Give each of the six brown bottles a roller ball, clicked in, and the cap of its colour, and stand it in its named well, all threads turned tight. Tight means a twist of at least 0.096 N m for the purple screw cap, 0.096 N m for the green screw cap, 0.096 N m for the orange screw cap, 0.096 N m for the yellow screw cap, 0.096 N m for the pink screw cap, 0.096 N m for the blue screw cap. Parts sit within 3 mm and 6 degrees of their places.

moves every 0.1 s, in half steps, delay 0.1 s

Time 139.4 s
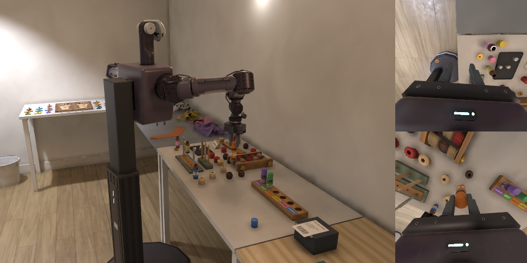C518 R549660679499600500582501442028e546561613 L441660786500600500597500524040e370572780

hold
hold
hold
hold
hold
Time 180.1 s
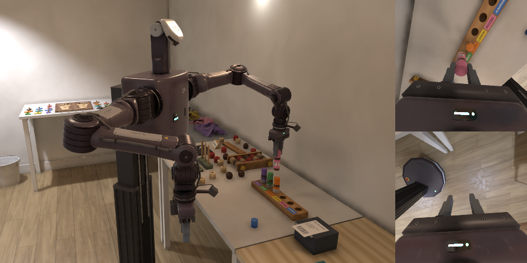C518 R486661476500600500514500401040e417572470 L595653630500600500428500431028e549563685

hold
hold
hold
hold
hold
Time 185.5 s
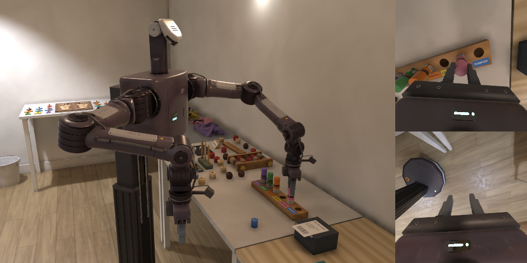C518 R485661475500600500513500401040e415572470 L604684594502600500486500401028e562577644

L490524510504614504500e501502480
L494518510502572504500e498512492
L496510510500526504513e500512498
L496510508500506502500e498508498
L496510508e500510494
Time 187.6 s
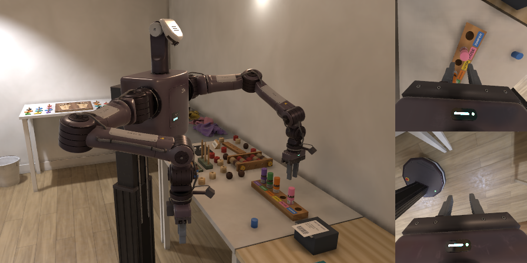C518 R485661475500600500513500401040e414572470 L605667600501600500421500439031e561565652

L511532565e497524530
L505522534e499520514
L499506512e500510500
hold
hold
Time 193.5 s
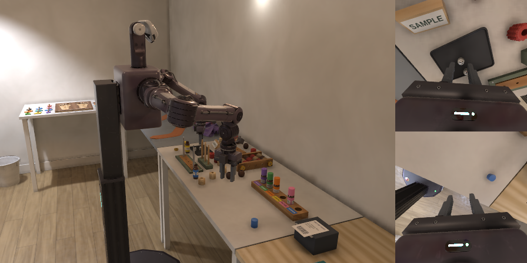C518 R530661579500600500579500438040e483572525 L505693787500600500487500401031e447579767

L496540498
L498526498
hold
hold
L498498500500500500470
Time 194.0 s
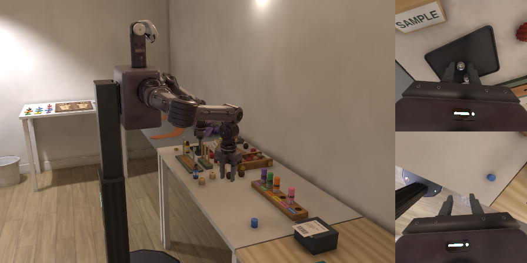C518 R530661579500600500579500438040e483572525 L505701787500600500486500401031e449584765

hold
hold
hold
hold
hold
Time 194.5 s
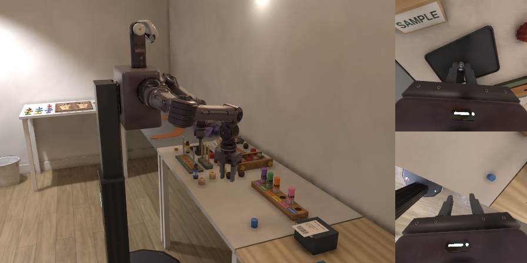C518 R530661579500600500579500438040e483572525 L505701787500600500486500401017e450584765

hold
hold
L496476498
L496450492500500502500
L495428474500500504500
L494416452502500504500
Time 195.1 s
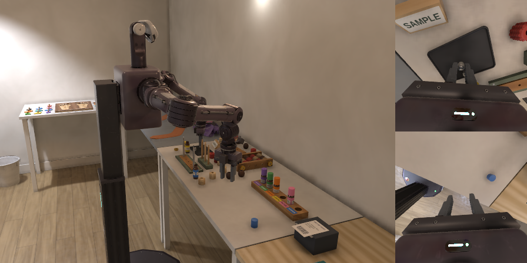C518 R530661579500600500579500438040e483572525 L504694786499600500486500401017e448581766

L493414434502500506500
L493416422500500506500
L494420414500500506500
L494424410500500506500
L492428408500500508500e510466494
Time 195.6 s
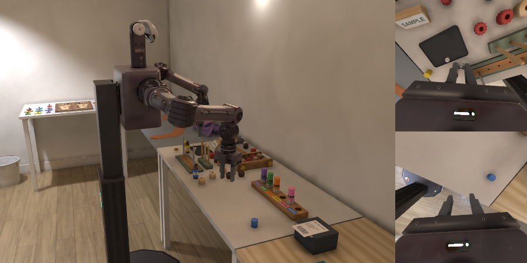C518 R530661579500600500578500438040e483572526 L503671766495600501486501401017e441569770

L492428406e520466489
L494430404500500506500e525454485
L494432404500500506500e535440475
L492438402500500506500e541440468
L492446398500500506500e546450464
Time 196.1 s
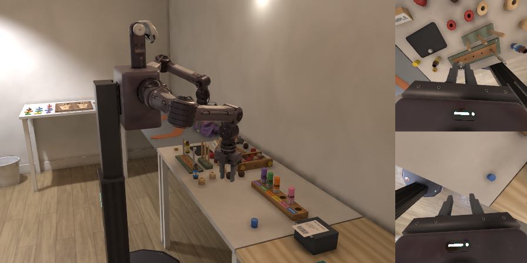C518 R530661579500600500579500438040e484573526 L501652740490599502486501401017e444557767

L491464392500500506500e552458458
L491482388500500506500e560464451
L491508390500500506500e566488451
L493532392498500506500e570514451
L492554400498500506500
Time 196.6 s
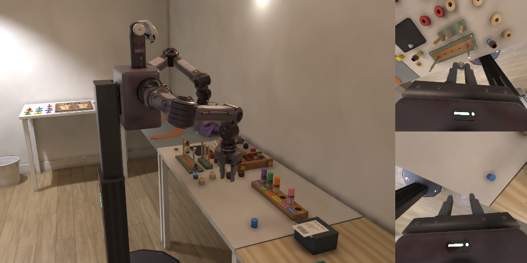C518 R530661579500600500579500438040e484572526 L498648710484599503486501401017e459547755

L494568412500500504500
L493578418500500504500
L493582424500500504500
L493576434500500504500
L492566442500500504500
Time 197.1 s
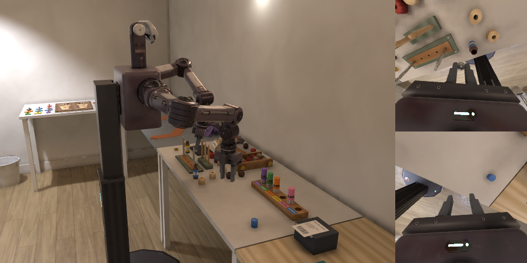C518 R530661579500600500579500438040e484573526 L497668686478598503486500401017e477560739

L494550458
L495534472500500502500
L497516488
hold
hold
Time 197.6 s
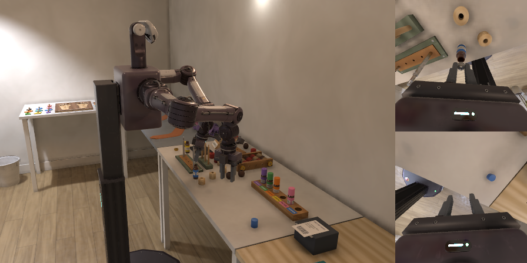C518 R530661579500600500579500438040e484573526 L496678677476597504486500401017e483569729

hold
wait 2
L498500504
hold
hold
L496498500
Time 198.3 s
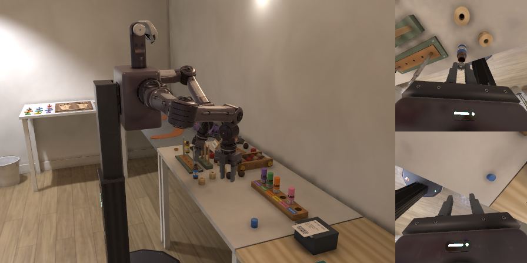C518 R530661579500600500579500438040e484573526 L496678678476597504486500401017e483569730

hold
L496506500
L498516502
L498518502
L500512500
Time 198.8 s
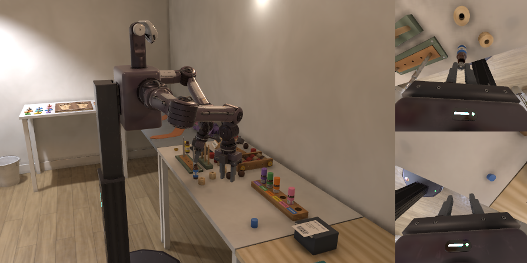C518 R530661579500600500579500438040e484573526 L496681678476597504486500401017e483571729

L500506500
L502502500
hold
L500502500
L498502502498500498500
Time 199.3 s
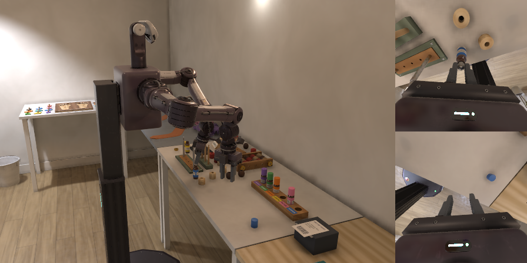C518 R530661579500600500579500438040e484573526 L497682677476597504486500401017e484572728

L498504502498500492500
L496502502498500492500
L496500502500500496500
hold
hold
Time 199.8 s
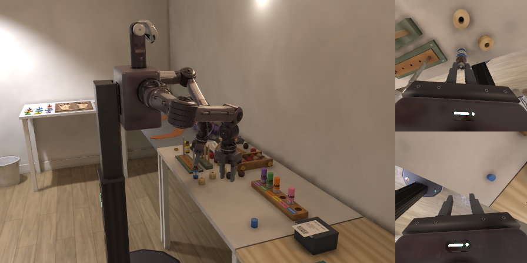C518 R530661579500600500579500438040e484573526 L497683677480598503486500401017e483572730

L496500502499500488500
L494502502497500478500
L492502502497500474500
L492504502497498476500
L492508502499500486500
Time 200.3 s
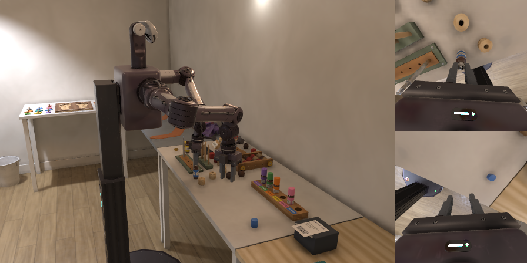C518 R530661579500600500579500438040e484573526 L496684678496600501486500401017e481571734

L492512502
L492518504
L490524506
L488524505500500504500
hold
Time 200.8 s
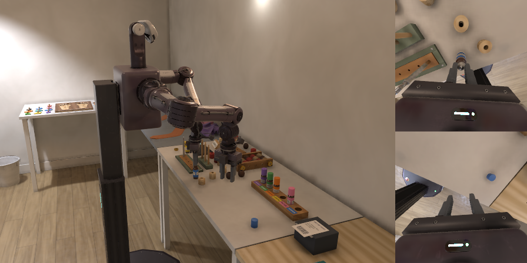C518 R530661579500600500578500438040e484573526 L496684678501600500486500401017e480572736

hold
hold
L492512502500500502500
L496502502500500500515
L498500500
hold
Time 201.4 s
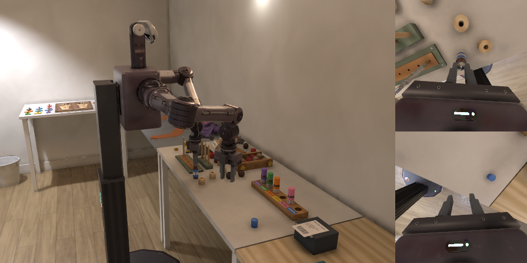C518 R530661579500600500579500438040e484573526 L496684678500600500486500401017e480572736

hold
hold
hold
R498498500500498500500 L498494502500498500500
R502494498500482500500 L498474502500484500500
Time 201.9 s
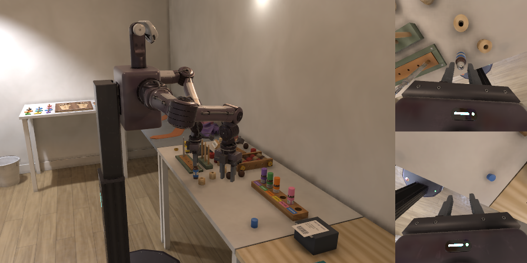C518 R530661579500600500579500438040e484573526 L496684677500600500486500401032e480572736

R508492494500464500500 L496450506500468500500
R514498491500444500500 L487428523500450500500
R519506487500428500500 L480416543500436500500
R521514485500420500500 L467426571500428500500
R523518485500418498500 L456442592500426500500
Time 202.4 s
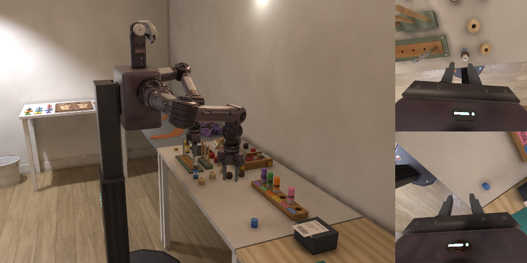C518 R533661576499600500597501474040e484573526 L494669682500600500523500403032e474566745

R523520485500420498500 L451458606500428500500e400480582
R523522485500420500500 L449472610500428500500e387486577
R521524483500418500500 L447482610500428502500
R521524485500418498500 L449486610500428502500
R521524485500420498500 L449490612500428500500
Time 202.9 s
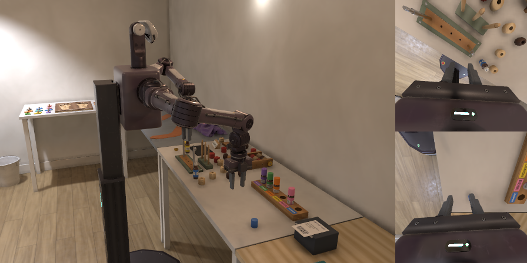C518 R540667572499600500587501549040e487573527 L482659711500600500580499440032e445561768

R519524485500420500500 L447490612500428500500
R519524487500418500500 L447492612500430502500
R519526487500418498500 L449496612502430502500
R521528487500420498500 L451502610502428500500
R519528485500420500500e523500513 L454508602502430500500
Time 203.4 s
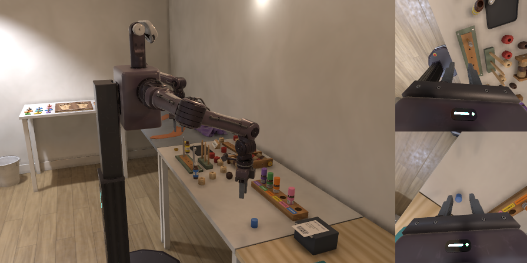C518 R546674568500600500528500596040e491574529 L469656741500600499600500504032e407568775

R517526487500418500500e521498513 L461518580500438500500
R519526487500418498500e519500513 L472524557500450500500
R519530487500420498500 L485516531502470502500
R517530487500420500500
R517530487500418500500 L500500498
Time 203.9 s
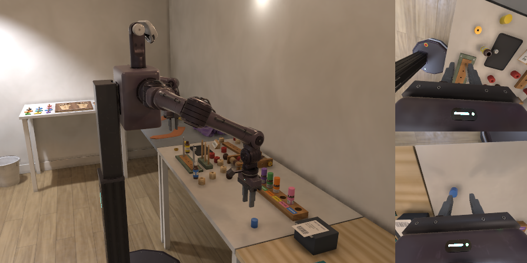C518 R552682564500600500453500588040e496575533 L461661761500600499585500553032e391573771

R515528487502418500500
R512526491502420500500
R510522490500422500500
R508516494500430498500
R506510494500442498500
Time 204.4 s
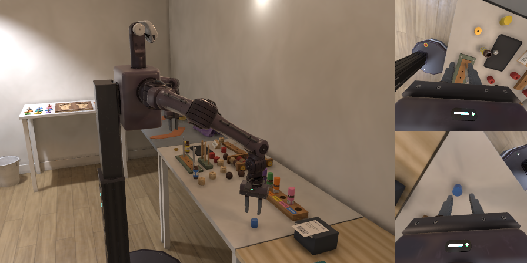C518 R556690560499600500405499531040e501577537 L461661761500600500585500553032e391573771

R502504496500466500500
hold
hold
hold
hold
hold
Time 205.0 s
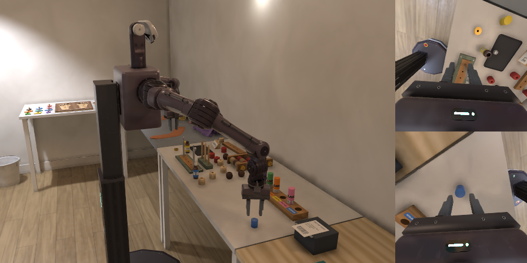C518 R557692560500600500400500504040e502577537 L461661761500600500585500553032e391573771

hold
L498500498
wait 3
R498532498e521508519
R500562496
R502554496
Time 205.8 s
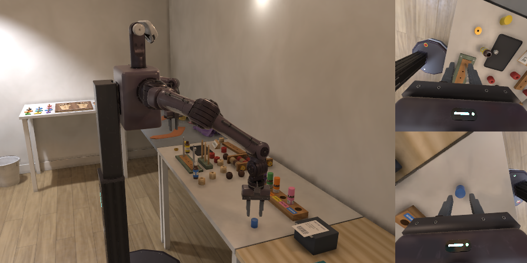C518 R557695560500600500400500504040e504577539 L461661761500600500585500553032e391573771

R500530498
R498510500
hold
hold
R498498500500500498460
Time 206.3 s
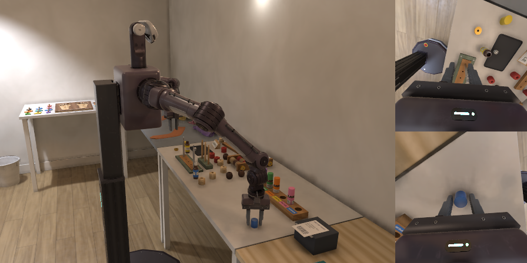C518 R557703559500600500400500504040e507581542 L461661761500600500585500553032e391573771

hold
hold
hold
hold
hold
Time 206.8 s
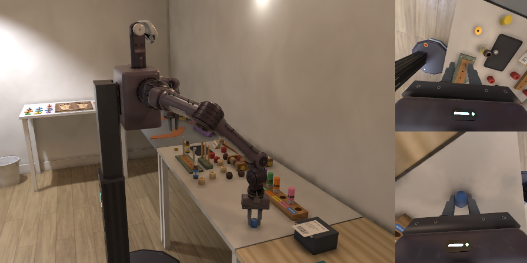C518 R557703559500600500400500504028e506580542 L461661761500600500585500553032e391573771

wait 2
R498474500498492500500
R498446502498484500500
R491420512498476500500
R483406523496470500500
R470406549496466500500
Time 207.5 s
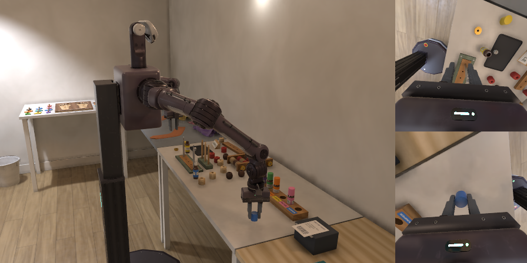C518 R557693560501600499400501493028e503576538 L461661761499600500585500553032e391573771

R457418572496464502500
R448440588496466500500
R444460600496466500500
R439474606496466500500e535488530 Le502498502
R439482606496466500500e546486542
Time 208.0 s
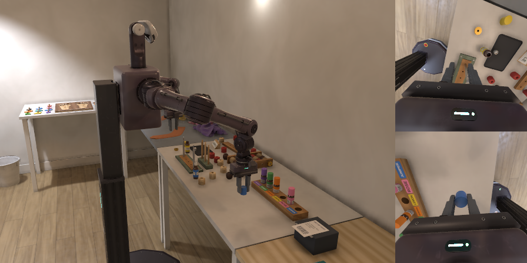C518 R546674581502600496408500461028e499572535 L461661761500600500585500553032e392573771

R440488604496466498500e552488552
R437492605498466498500
R437492605498466498500
R437490605498466498500
R439490606498466498500
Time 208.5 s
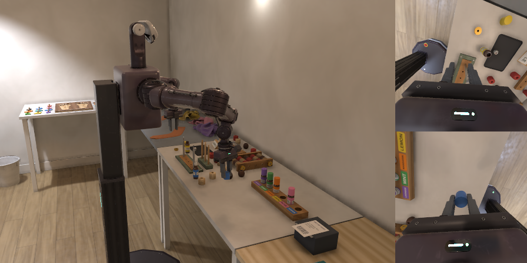C518 R530670610506600493425500434028e514569550 L461661761500600500585500553032e391573771

R439492608498466498500
R439492606498466498500e544482632
R439492606500466498500e530472639 Le502498500
R439494606500466498500e516488635
R438498603498466498500e500482644
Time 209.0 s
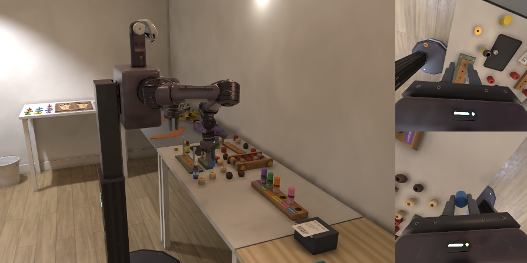C518 R515668641511599494451500413028e528566583 L461661761500600500585500553032e391572771

R439502606500466496500e486484644 L500496498500500498500
R442512604500466496500
R446524590500466498500
R457530572500466498500
R472532549502470496500
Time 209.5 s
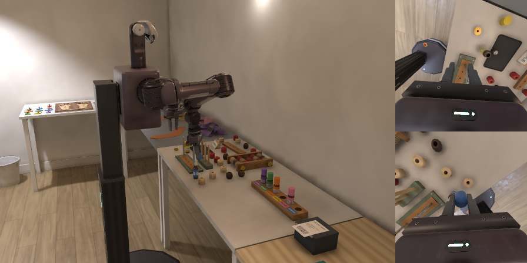C518 R499671670515599496481499402028e524566619 L461661761500600500585500553032e391573771

R483528531502476496500
R489518514502486498500
hold
hold
R500498498500500500500
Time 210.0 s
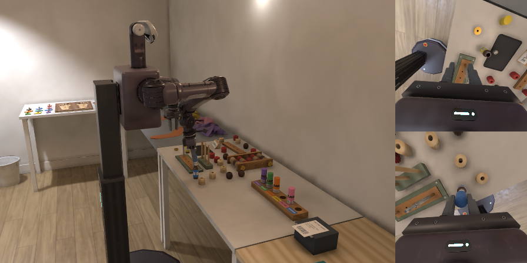C518 R495677678518598500499500400028e520570628 L461661761500600500585500553032e391573771

hold
hold
hold
R498498496
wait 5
R500500496
R500500494
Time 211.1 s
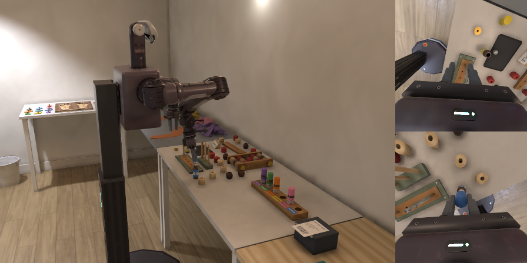C518 R495677678518598500499500400028e520570628 L461661761500600500585500553032e391573771

hold
hold
hold
R500510498
R502522498
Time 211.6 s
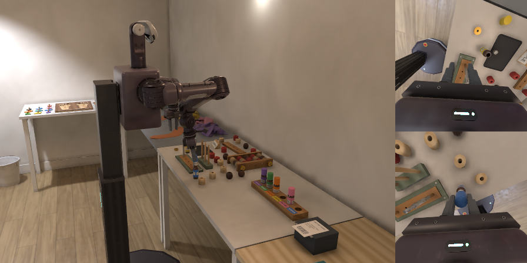C518 R495677678518598500499500400028e521570628 L461661761500600500585500553032e391573771

R498524498
R494518498
R496512498
R498508498 L498498496
R504504496500500502500
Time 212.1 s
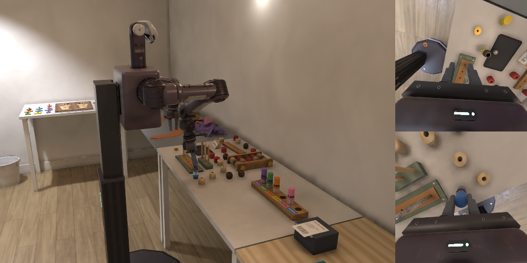C518 R495683678518598500499500400028e520573629 L461661761500600500585500553032e391573771

R508502496
R508502496500500508500
R502502498501500516500
R498500498501500522500
R496498498501500524500
